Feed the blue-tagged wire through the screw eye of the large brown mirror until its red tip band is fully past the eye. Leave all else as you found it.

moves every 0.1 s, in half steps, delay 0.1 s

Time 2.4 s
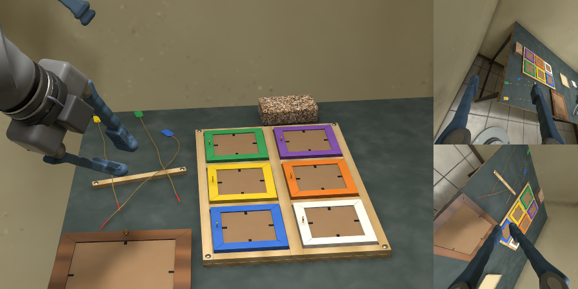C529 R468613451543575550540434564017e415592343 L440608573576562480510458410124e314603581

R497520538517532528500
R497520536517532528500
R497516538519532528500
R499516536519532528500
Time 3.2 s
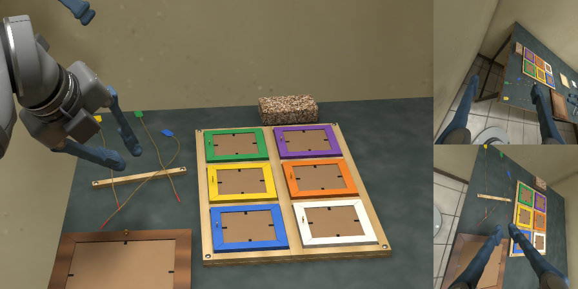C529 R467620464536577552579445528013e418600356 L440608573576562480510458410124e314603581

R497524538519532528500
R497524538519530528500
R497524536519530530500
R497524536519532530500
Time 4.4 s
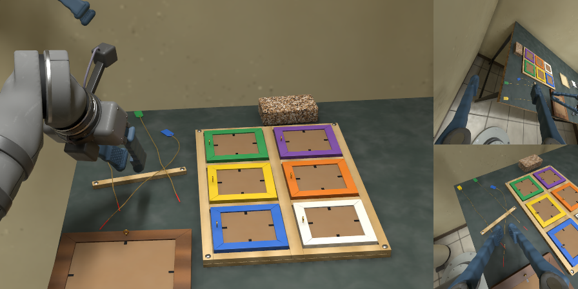C529 R466634482528575560594492466013e412614374 L440608573576562480510458410124e314603581

R500542504508514512500
hold
R500508500
hold
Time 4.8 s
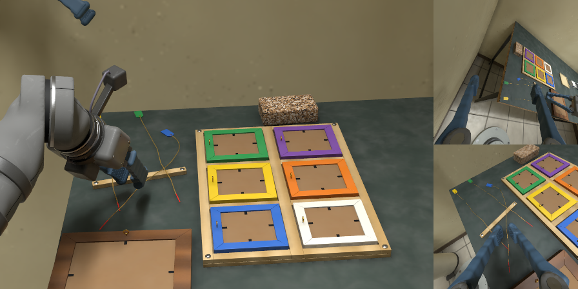C529 R466640483527574561591500459013e407618375 L440608573576562480510458410124e314603581

hold
R500502500
R500510500
R500518498
R500524498500502500500
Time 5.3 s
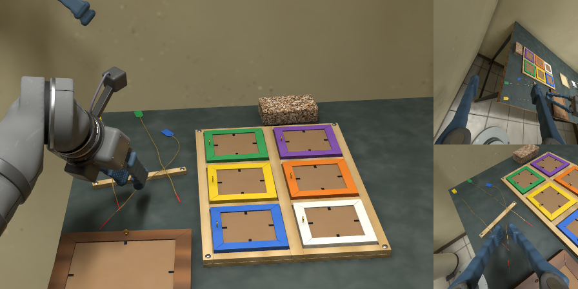C529 R466641482528574561591500459013e407618375 L439608573576562480510458410124e314603581

R500526498
R500524498
R500520500
R500514500
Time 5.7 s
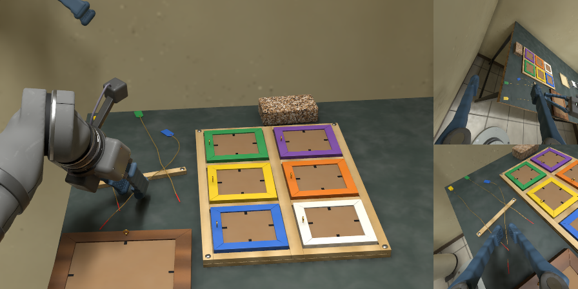C529 R466645482528574561591500458013e405619374 L440608573576562480510458410124e314603581

R500510500
R500506500
hold
hold
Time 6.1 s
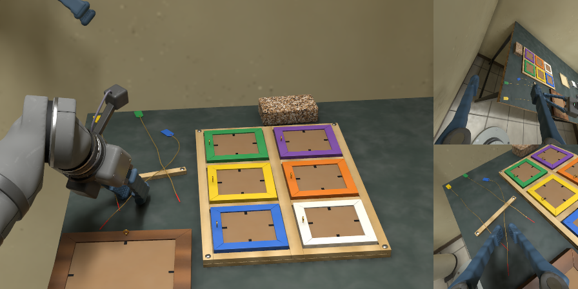C529 R466647482528574561591500458013e405620374 L440608573576562480510458410124e314603581

R500500500500500500487
hold
hold
hold
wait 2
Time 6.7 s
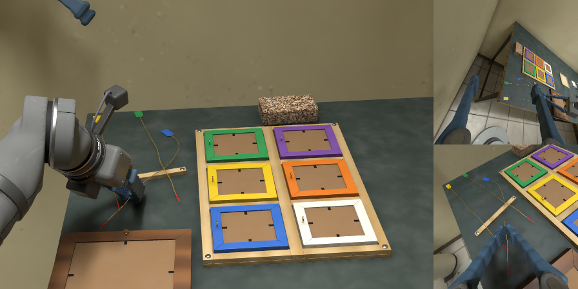C529 R466647482528574561591500458000e404620374 L440608573576562480510458410124e314603581

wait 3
R502494500494496502500
R506488498488492504500
R510486496486484506500
R514488492488476504500
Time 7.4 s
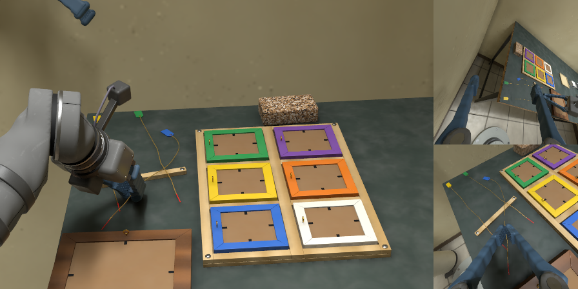C529 R467646482526577559592500461000e407618375 L440608573576562480510458410124e314603581

R518492490490468504500e542468507
R520496490492466502500
R518498492492468502500
R514498492494474502500
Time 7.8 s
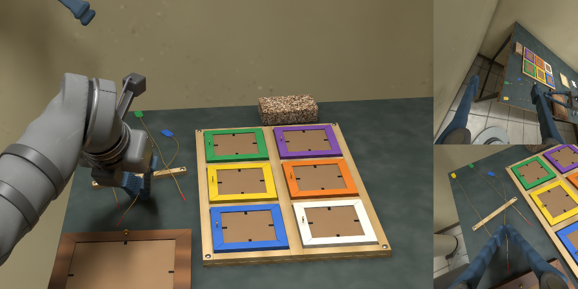C529 R469644480514581557597500477000e414613376 L440608573576562480510458410124e314603581

R510498496496482502500
hold
R500500500
R500500500500500500500
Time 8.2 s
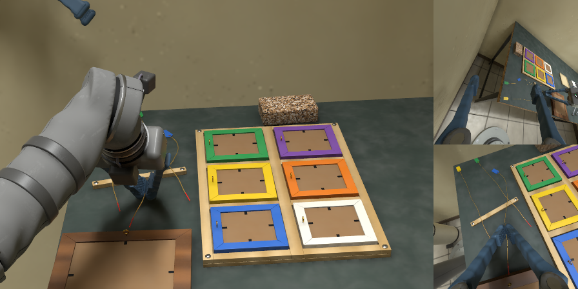C529 R471644480507582557599500487000e418610378 L440608573576562480510458410124e314603581

hold
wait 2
R498500494
R498498486
R498500482
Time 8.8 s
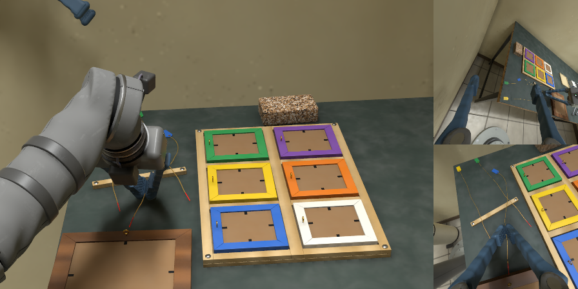C529 R471644480507582557599500487000e418610377 L440608573576562480510458410124e314603581

R498502484
R498502488
R498498492
R498494492
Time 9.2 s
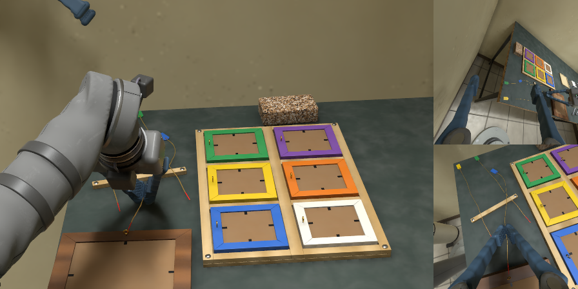C529 R470644477507582557599500487000e417610375 L440608573576562480510458410124e314603581

R498492492
R498496490
R500500490
hold
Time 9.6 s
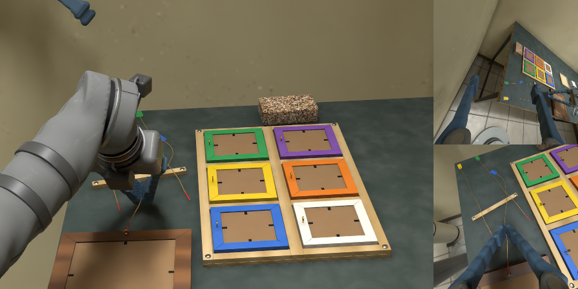C529 R470643475507582557599500487000e417609373 L439608573576562480510458410124e314603581

hold
hold
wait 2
R498500494
R496500488
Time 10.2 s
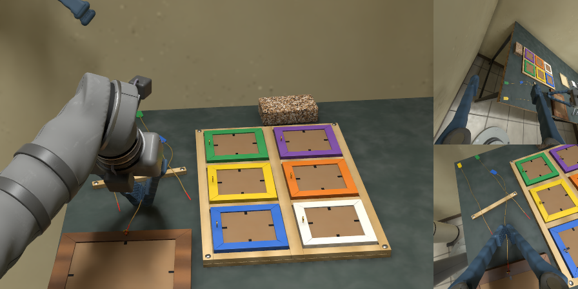C529 R470644475507582557599500487000e417609373 L440608573576562480510458410124e314603581

R496500480
R494502476
R493502474
R493502474
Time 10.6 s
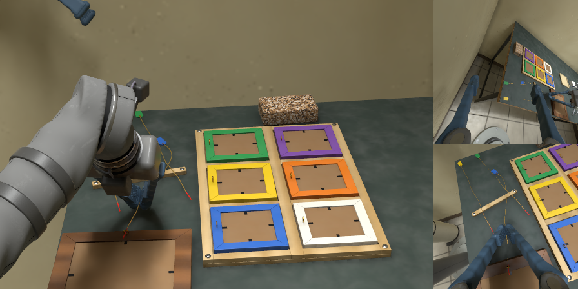C529 R469644472508582557599500487000e416609370 L440608573576562480510458410124e314603581

R496500476
R496500480
R498500486
hold
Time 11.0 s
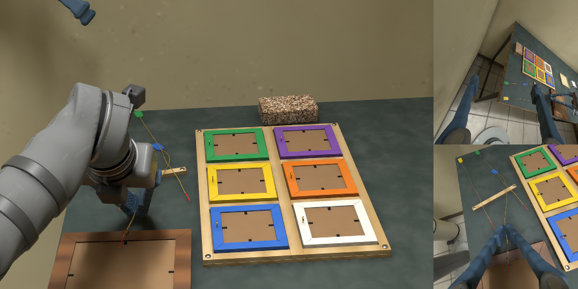C529 R469644468507582557599500487000e414609366 L440608573576562480510458410124e314603581

hold
hold
hold
R500502500500500500513
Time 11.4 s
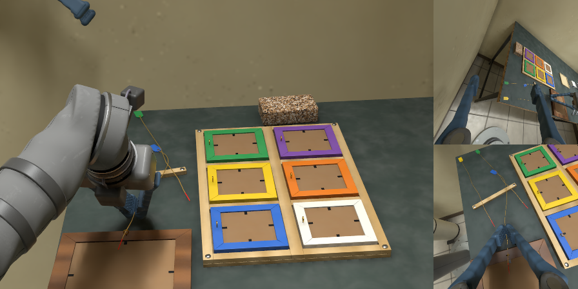C529 R468644467507582557599500487000e414609365 L440608573576562480510458410124e314603581

hold
hold
hold
hold
hold
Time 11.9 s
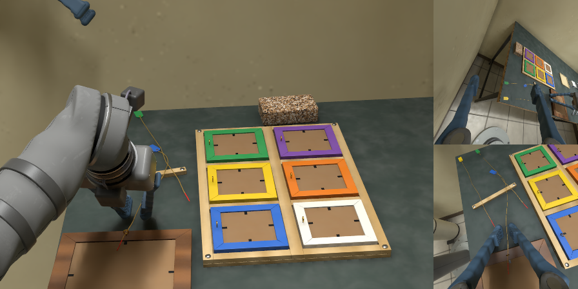C529 R468644467507582557599500487013e414609365 L440608573576562480510458410124e314603581

R500494500
R500486500
R500474500
R500464498
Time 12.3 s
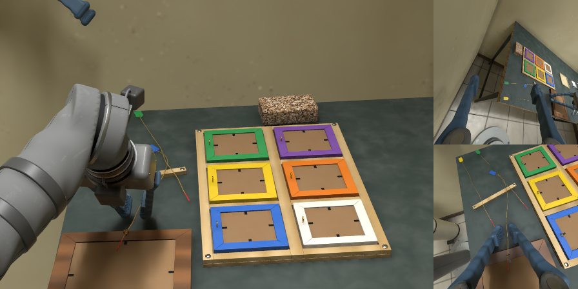C529 R468643467507582557599500487013e414609365 L440608573576562480510458410124e314603581

R500450488500500500522e514482490
R501434472
R501426458500500500537
R501430454
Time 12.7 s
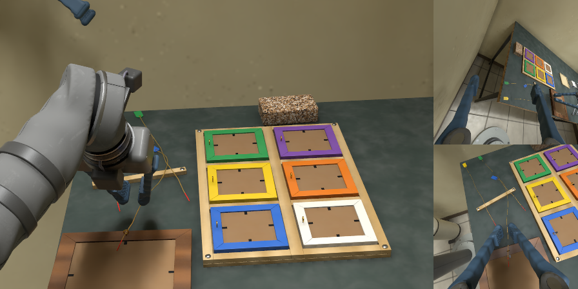C529 R468635465508582557599500487013e416606363 L440608573576562480510458410124e314603581

R499446462
R500470476
hold
R500496498
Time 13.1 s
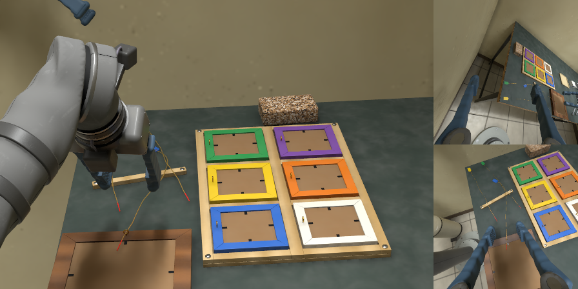C529 R468626459508582557599499487050e418600357 L439608573576562480510458410124e314603581

hold
hold
hold
hold
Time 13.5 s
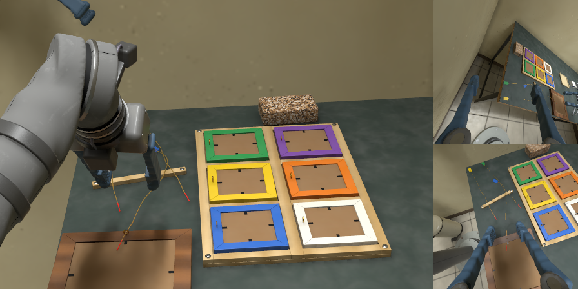C529 R468625458508582557599500487050e418599357 L440608573576562480510458410124e314603581

hold
hold
hold
hold
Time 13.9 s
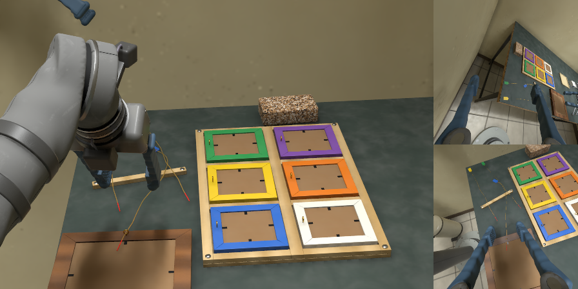C529 R468625458508582557599500487050e418599357 L440608573576562480510458410124e314603581

done
